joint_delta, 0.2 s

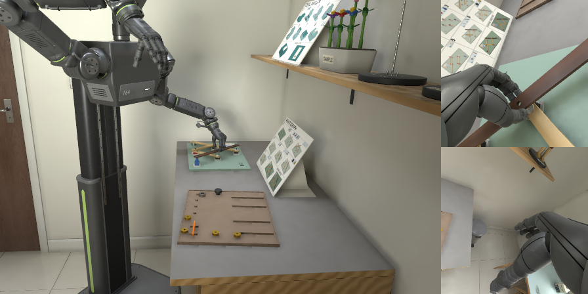R joints -2 123 23 116 -74 62 -141, 453 -305 582, 0 0 -100, 100 0 0, 81, tips 13 -10 103, 18 89 104, 3 90 105, -11 90 102, -24 88 86. L joints -46 31 42 84 92 -54 -75, 178 546 71, 0 0 -100, -97 25 0, 19, tips 13 -23 104, 20 -55 105, 5 -55 105, -9 -36 47, -18 -35 43. Torso joints 916. Base. Camera 1067 -1019 657, -46 83 -30, 87 50 3

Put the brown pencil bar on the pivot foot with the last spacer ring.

L503499498495501501495485t502486496i499508498m500506498r500500500l500500500 B500500500
